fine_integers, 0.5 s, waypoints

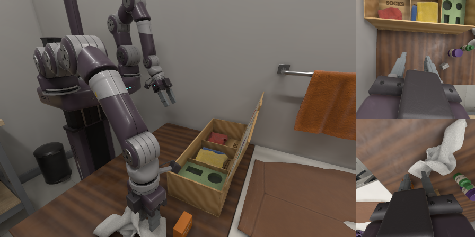R 573 -309 100, 0 0 -100, -98 21 0, 32. L 344 160 253, 50 -5 -86, -10 -99 -1, 49. Base. Camera 793 -530 532, -46 79 -41, 87 50 -1
57261,-30855,10035,-19698,24438,-49,3161,34393,15985,25309,30092,-1593,8185,4905,0,0,0

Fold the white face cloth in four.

57580,-30208,8435,-19791,24340,-85,3461,34393,15985,25309,30092,-1592,8180,4905,-25,65,3
